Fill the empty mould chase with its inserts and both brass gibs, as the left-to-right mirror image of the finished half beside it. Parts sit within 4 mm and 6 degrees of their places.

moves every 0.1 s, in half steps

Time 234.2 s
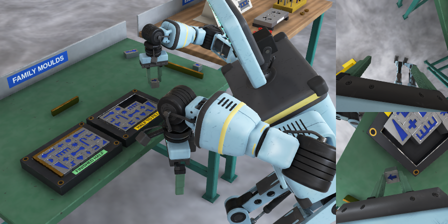C535 R482724631501600499405500467035e545692671 L503682443500600500489500599110e571637407

R407504419501452503500e393518436
R411506420501450503500e403504432
R421504432499452502500e422488439
R436502447499458502500e442478450
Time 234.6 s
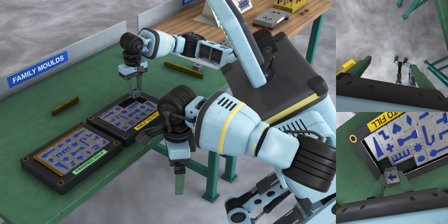C535 R463725614501600499424500435035e523693657 L503682443500600500489500599110e571637407

R457502463501466503500e465484467
R473500477501476503500
R486500492500488500500
hold
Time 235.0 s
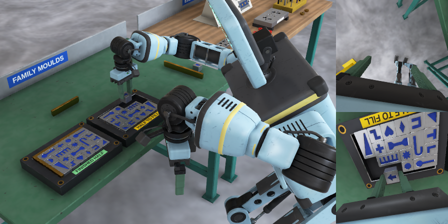C535 R456726608500600500438500422035e517691651 L504682443500600500489500599110e571637407

R500498500
hold
R500500500
R502508501
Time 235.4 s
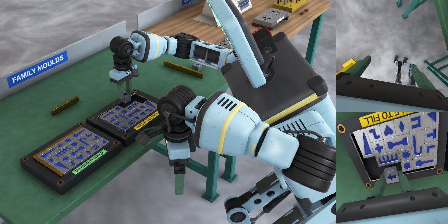C535 R456726608500600500438500422035e517691651 L504682443500600500489500599110e571637407

R503518499
R503530499
R502536501
R503532499
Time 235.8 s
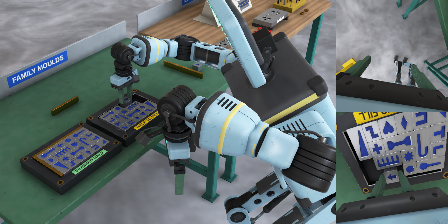C535 R456733608500600500438500422035e518694652 L503682443500600500489500599110e571637407

R503522497
R503512497
R504506495
R503502497
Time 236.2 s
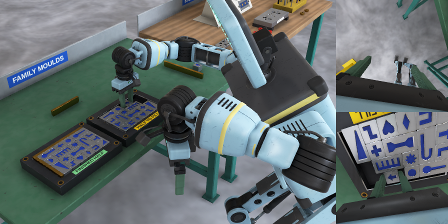C535 R457736607500600500438500422035e519695652 L503682443500600500489500599110e571637407

R503502499500498500510
R503500499500498500508
hold
R500500500
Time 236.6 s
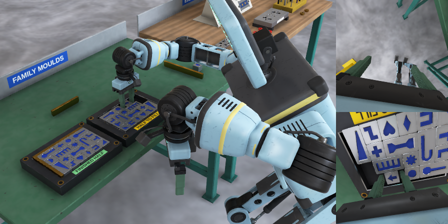C535 R457736607499600500438500421043e519695652 L504682443500600500489500599110e571637407

R500500500497502501500
R500498500488500508500
R499494502480500515500
R499492502479500517500
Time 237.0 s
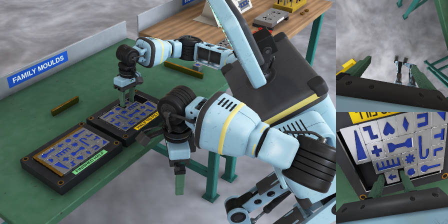C535 R457735607492599490438487422043e522696656 L504682443500600500489500599110e571637407

R498494499483500514500
R491496487
R484500477497500501500
R484500477
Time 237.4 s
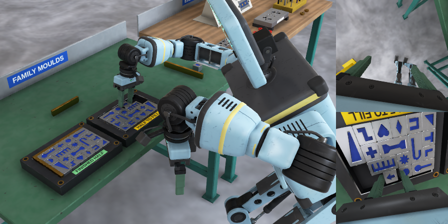C535 R455734604488598484439480423043e524697657 L504682443500600500489500599110e571637407

R491500485
R499498497
R503494503
R503486503503500499500
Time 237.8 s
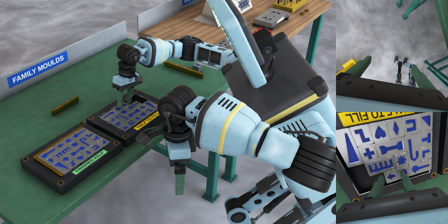C535 R454733603488598484439480423043e523697656 L504682443500600500489500599110e571637407

R503478503506502496500
R511476514504510495500
R524476530500520496505
R542482552497530497500
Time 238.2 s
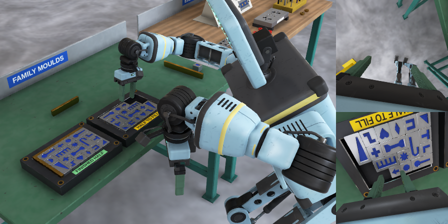C535 R458728608489599487431483430048e524694658 L503682443500600500489500599110e571637407

R560488571497536497500
R573496587500538496500
R576498594500540496500
R580500595498540495500
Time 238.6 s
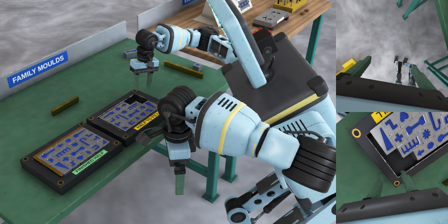C535 R474728627488599490413485454048e543691670 L504682443500600500489500599110e571637407

R580500595498540495500
R580502595498540495500
R580502595500540496500
R582504596501540494500e605470514
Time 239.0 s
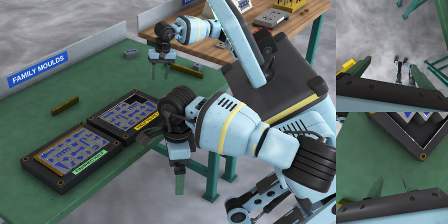C535 R492728648489599492402488483048e568684678 L504682443500600500489500599110e571637407

R582506596499540493500e599476505
R580506595501540494500
R582506596501540494500
R580506595501540494500
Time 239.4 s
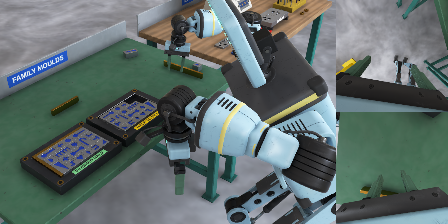C535 R510730670491599495401492514048e590679677 L504682443500600500489500599110e571637407

R580508595501540492500
R582510596501540492500e562486484
R578508594503538493500e553492484
R569508581503538493500e539490487
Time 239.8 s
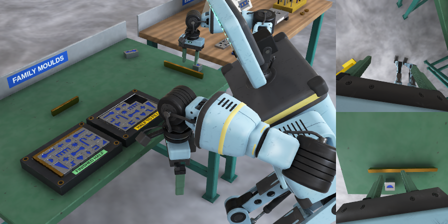C535 R527732690496600498410497543048e604675674 L504682443500600500489500599110e571637407

R556508565503536493500e526490490
R541506545502528495500
R526504529502520496500
R511500514
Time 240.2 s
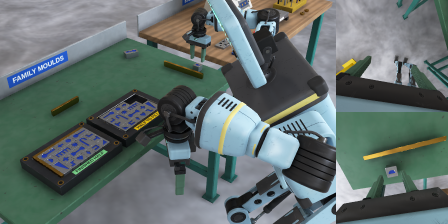C535 R535733699499600499420500560048e608673672 L504682443500600500489500599110e571637407

R503500503
hold
hold
R498516499
R499530497
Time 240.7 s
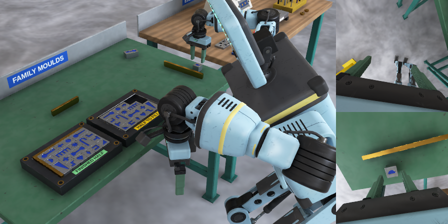C535 R535735699499600499420500559048e608673672 L504682443500600500489500599110e571637407

R501536498
R501534498
R500522500500502500500
R500510500500502500460
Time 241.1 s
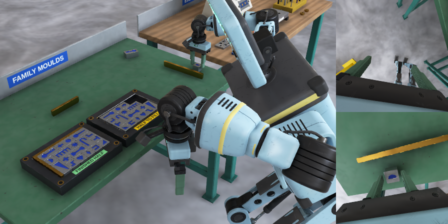C535 R535741699499600499420500560048e607674672 L504682443500600500489500599110e571637407

R500504500500500500460
R500502500500500500460
hold
hold
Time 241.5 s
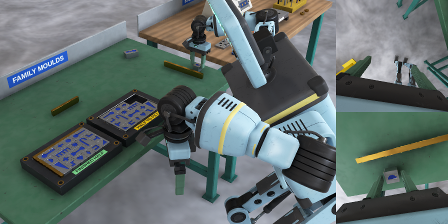C535 R535742699499600499420500560042e607674672 L504682443500600500489500599110e571637407

hold
R500500500500498500464
hold
R500498500500500500500
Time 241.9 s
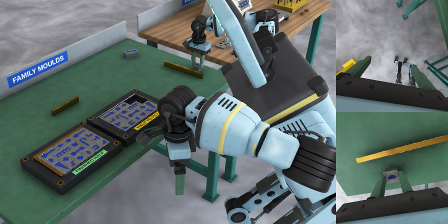C535 R535742699499600499420500560035e607674672 L504682443500600500489500599110e571637407

R500484500e503502499
R498466499e503502499
R494442493e503498499
R488428484
